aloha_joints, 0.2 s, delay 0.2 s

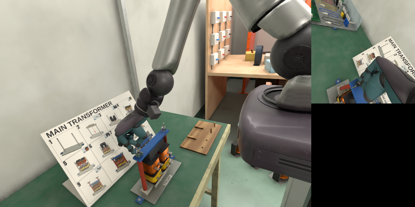R joints 13 43 36 126 18 -17 -50, 438 182 194, -1 0 -100, 79 62 -1, 0, tips 21 43 80, 18 44 123, 6 44 75, -10 40 66, -22 38 60. Torso joints 840. Base. Camera 112 461 539, 55 -73 -42, -82 -55 -12
[0.234, 0.758, 0.623, 2.196, 0.322, -0.305, -0.877, 0.00, 0.021, 0.043, 0.080, 0.018, 0.044, 0.123, 0.006, 0.044, 0.075, -0.010, 0.040, 0.066, -0.022, 0.038, 0.060, 0.840, 0.000, 0.000, 0.000]

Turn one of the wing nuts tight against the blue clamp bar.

[0.356, 0.756, 0.663, 2.265, 0.237, -0.326, -0.873, 0.00, 0.021, 0.044, 0.081, 0.017, 0.050, 0.125, 0.007, 0.044, 0.074, -0.010, 0.040, 0.066, -0.022, 0.038, 0.060, 0.840, 0.000, 0.000, -0.001]
